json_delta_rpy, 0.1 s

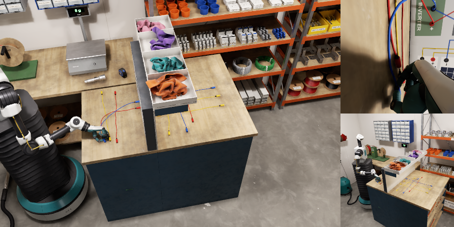R 393 -453 5, -1 -73 -68, 100 -7 7, 1, tips 17 35 106, 19 58 108, 6 43 69, -10 40 62, -21 39 56. Base. Camera -52 -1787 1691, 41 54 -73, 78 -62 -3

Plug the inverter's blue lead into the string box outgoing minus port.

{"arm": {"position": {"x": 8.1, "y": -0.5, "z": 19.1}, "rotation": {"roll": 0.5, "pitch": 1.2, "yaw": 1.0}, "grip": 0.00, "thumb": {"thumb_x": -0.1, "thumb_y": -3.7, "thumb_z": 2.0}, "index": {"index_x": -0.1, "index_y": 2.6, "index_z": 2.0}, "middle": {"middle_x": 0.0, "middle_y": 0.0, "middle_z": -1.2}, "ring": {"ring_x": 0.3, "ring_y": -0.1, "ring_z": -2.5}}}
